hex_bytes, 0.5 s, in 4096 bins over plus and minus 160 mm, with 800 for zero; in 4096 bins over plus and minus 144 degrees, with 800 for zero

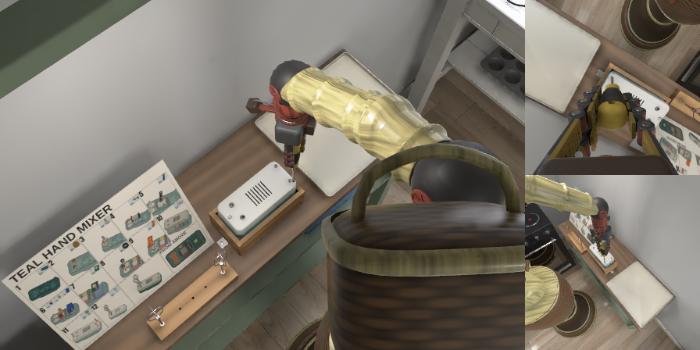R 59 1147 572, 4 100 0, -26 1 -96, 30. Base. Camera 1439, -1 91 41, 100 1 0

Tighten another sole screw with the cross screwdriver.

7FF7ED8017F580690AD6F800800800
